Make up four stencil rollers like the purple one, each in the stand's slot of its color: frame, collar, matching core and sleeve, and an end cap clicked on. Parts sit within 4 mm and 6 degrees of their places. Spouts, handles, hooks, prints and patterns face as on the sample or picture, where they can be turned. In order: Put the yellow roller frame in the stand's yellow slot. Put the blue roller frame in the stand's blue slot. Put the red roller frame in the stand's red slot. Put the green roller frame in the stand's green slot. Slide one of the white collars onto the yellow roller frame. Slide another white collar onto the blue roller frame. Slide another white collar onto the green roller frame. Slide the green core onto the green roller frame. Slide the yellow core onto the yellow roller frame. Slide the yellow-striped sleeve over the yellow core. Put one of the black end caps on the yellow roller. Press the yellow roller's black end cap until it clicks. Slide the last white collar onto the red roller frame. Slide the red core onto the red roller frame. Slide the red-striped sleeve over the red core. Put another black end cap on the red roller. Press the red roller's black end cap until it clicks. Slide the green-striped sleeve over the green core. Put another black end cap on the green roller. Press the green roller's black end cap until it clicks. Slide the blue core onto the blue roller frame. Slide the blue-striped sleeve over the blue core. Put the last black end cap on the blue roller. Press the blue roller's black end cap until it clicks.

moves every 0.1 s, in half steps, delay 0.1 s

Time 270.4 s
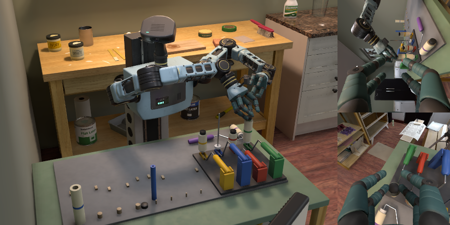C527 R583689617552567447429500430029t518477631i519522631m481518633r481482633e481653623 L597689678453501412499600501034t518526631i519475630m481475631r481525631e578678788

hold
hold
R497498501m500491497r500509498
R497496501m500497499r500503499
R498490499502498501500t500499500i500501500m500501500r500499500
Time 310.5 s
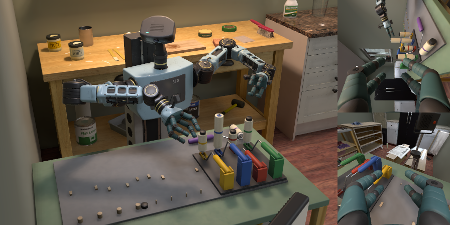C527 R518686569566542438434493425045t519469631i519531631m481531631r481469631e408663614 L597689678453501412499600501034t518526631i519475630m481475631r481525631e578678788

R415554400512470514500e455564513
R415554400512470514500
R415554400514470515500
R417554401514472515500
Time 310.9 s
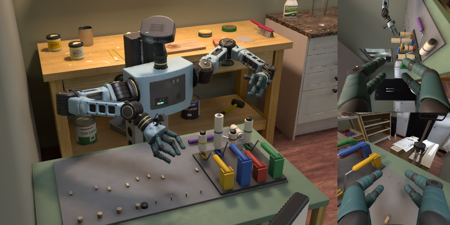C527 R504696552571553453448495415045t519469631i519531631m481531631r481469631e399675616 L597689678453501412499600502034t518526631i519475630m481475631r481525631e578678788

R419552402512472514500
R423554407511472513500
R427554412511472513500
R434556423509476512500
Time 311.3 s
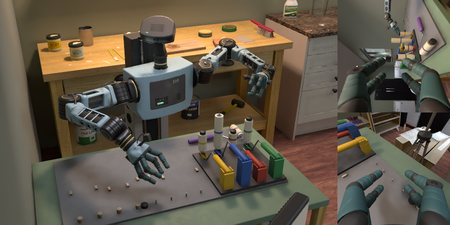C527 R491705536572562469462498407045t519469631i519531631m481531631r481469631e402678613 L597689678453501412499600502034t518526631i519475630m481475631r481525631e578678788

R444560434508480510500
R461558453503486507500
R476550474
R488534488
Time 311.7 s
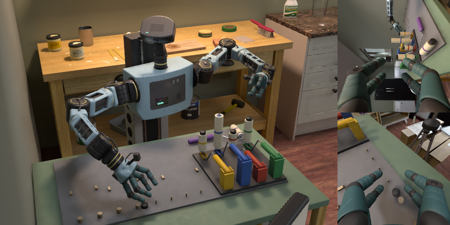C527 R482715526572567481473501404045t519469631i519531631m481531631r481469631e411679607 L597689678453501412499600502034t518526631i519475630m481475631r481525631e578678788

R495516497499500502500
hold
hold
hold
hold
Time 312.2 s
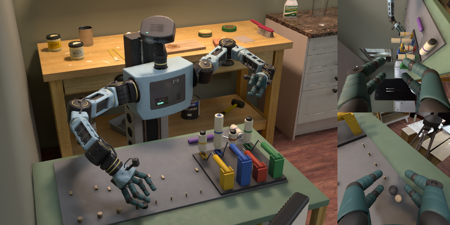C527 R482719525571567481474500403045t519469631i519531631m481531631r481469631e412681606 L597689678453501412499600502034t518526631i519475630m481475631r481525631e578678788

hold
R501498503
hold
R501498503
R501498503
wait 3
R496512502t500502500i500497500m500496499r500504499
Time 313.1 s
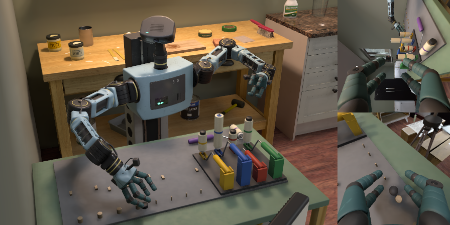C527 R482719525571567481474500403045t519469631i519531631m481531631r481469631e412681606 L597689678453501412499600502034t518526631i519475630m481475631r481525631e578678788

R495524504t500509498i500486498m500485497r500515497
R495530504t500504500i500494500m500493499r500507499
R495528504t500512497i500484496m500483496r500517496e496506502
R496520502t500497501i500505501m500505501r500494501e499502502
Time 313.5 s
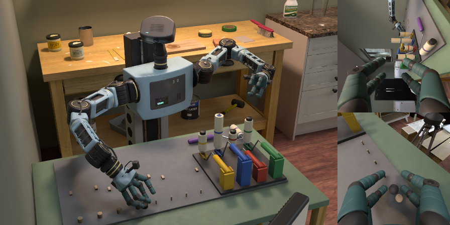C527 R481722525571567481474500404031t519475630i519523630m481522630r481478630e412682606 L597689678453501412499600502034t518526631i519475630m481475631r481525631e578678788

Re502496501
Rm500511502r500489502
Rm500506501
Rr500498500
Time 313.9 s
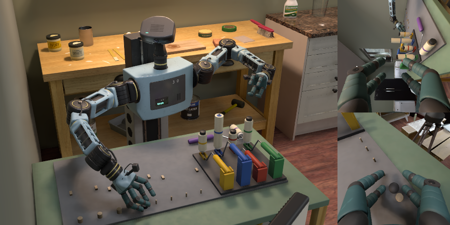C527 R481724526571567481474500404038t519473631i519526631m481527631r481473631e411682606 L597689678453501412499600502034t518526631i519475630m481475631r481525631e578678788

hold
Rt500505500i500495500m500493501r500506501
Rm500494502r500506502
Ri500496500m500494502r500506502
Rm500492500r500508500
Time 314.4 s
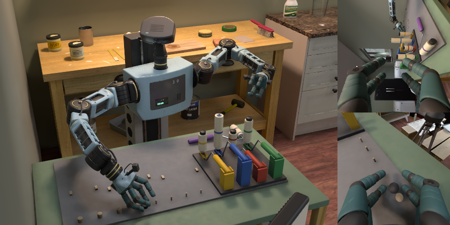C527 R481724526571567481474500404031t519476631i519524631m481523632r481476632e411682606 L597689678453501412499600502034t518526631i519475630m481475631r481525631e578678788

Rm500490499r500509499
Rm500490499r500510499
Rm500490498r500509499
Rm500489498r500510499
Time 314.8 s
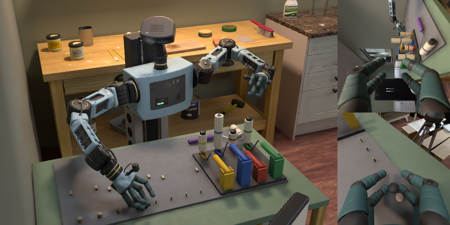C527 R481724526571567481474500404029t519477631i519523631m481518633r481481633e411682606 L597689678453501412499600502034t518526631i519475630m481475631r481525631e578678788

Rr500511498
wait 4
R502500501
hold
hold
hold
R501482503501502498500
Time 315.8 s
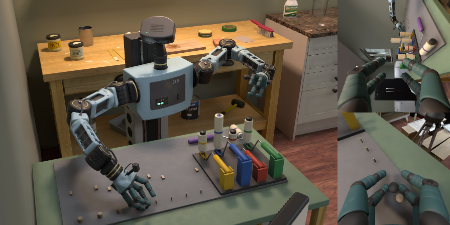C527 R481724526571567481474500403029t519477631i519523631m481518634r481482634e412682606 L597689678453501412499600502034t518526631i519475630m481475631r481525631e578678788

R505462510
R525440532498508499500
R547428558498512499500
R567424580498516499500
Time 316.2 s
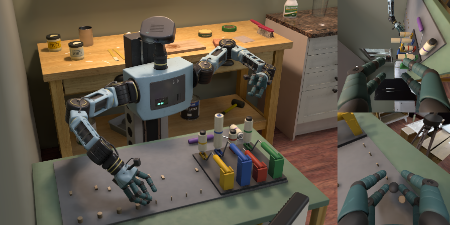C527 R483718528571567479471500404029t519477631i519523631m481518634r481482634e410680607 L597689678453501412499600502034t518526631i519475630m481475631r481525631e578679788

R577428593500518500500
R583432599500520500500
R585436603501520498500
R585436603501522498500e501460510
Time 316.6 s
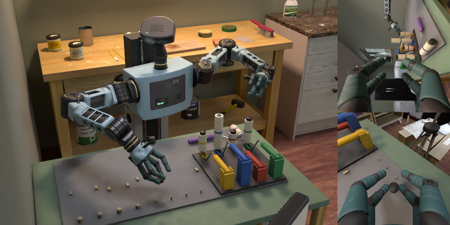C527 R496707542568567471461499408029t519477631i519523631m481518634r481482634e404676612 L597689678453501412499600501034t518526631i519475630m481475631r481525631e578679788

R585438603501522498500e515446507
R585438603501522498500
R585438603501520498500
R585438603501520498500
